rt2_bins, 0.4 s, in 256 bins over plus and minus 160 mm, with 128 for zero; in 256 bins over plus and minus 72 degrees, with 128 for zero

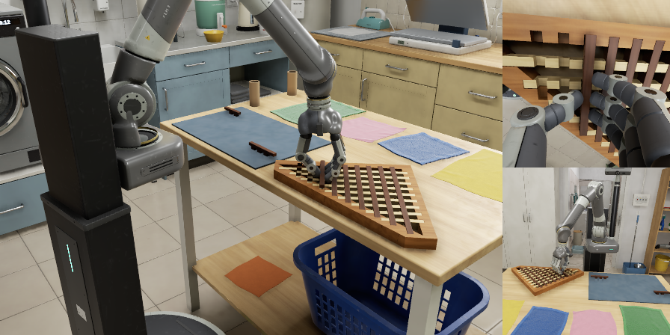R 411 -344 52, 5 -7 -100, 60 -79 9, 8, tips 0 -16 175, 30 16 177, 0 15 178, -30 14 178. Base. Camera -572 -1050 612, 65 64 -42, 70 -72 -2

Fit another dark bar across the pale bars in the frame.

0 128 128 124 128 128 128 255 128 128 128 128 128 128 128 128 128 128 128 128 128 128 128
